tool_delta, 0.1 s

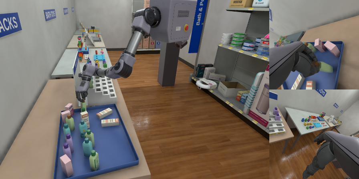R 156 273 1727, 0 100 0, -66 0 75, 96, tips 15 -12 123, 26 105 124, 5 106 125, -16 106 122, -40 102 103. L -357 608 1046, 8 100 -3, 37 0 93, 15, tips 15 -30 124, 22 -60 125, 5 -59 125, -11 -40 61, -27 -38 55. Base. Camera 742, 1 44 90, 100 -3 0

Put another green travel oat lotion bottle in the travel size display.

R501500500 L492507457500500506485t501490498i500504499m500504498r500500497l500500498 B500500500
